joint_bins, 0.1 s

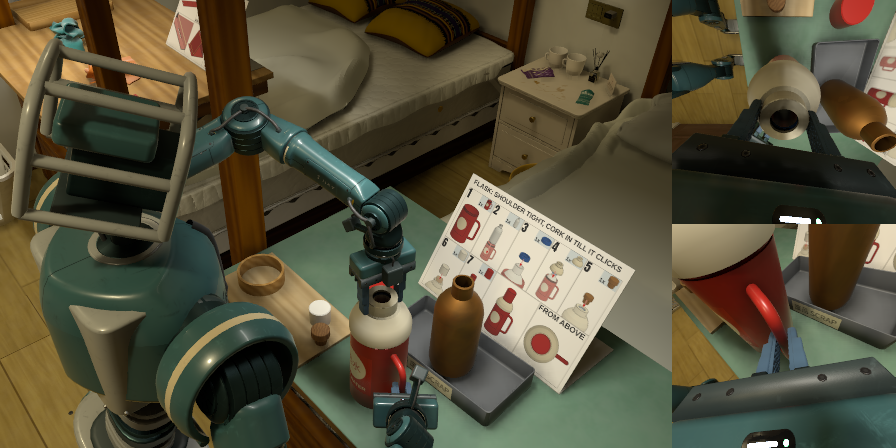R joints -16 38 -7 116 70 -41 -44, 405 -185 108, 58 64 -50, 75 -67 0, 12. L joints 103 -3 -106 79 -74 76 156, 429 -92 257, 1 -1 -100, 98 -22 1, 61. Torso joints 489. Base. Camera -194 -727 1156, 49 60 -63, 77 -63 0

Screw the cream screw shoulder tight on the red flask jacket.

128 128 128 128 128 128 128 0 128 128 128 128 128 128 128 115 128 128 128 128
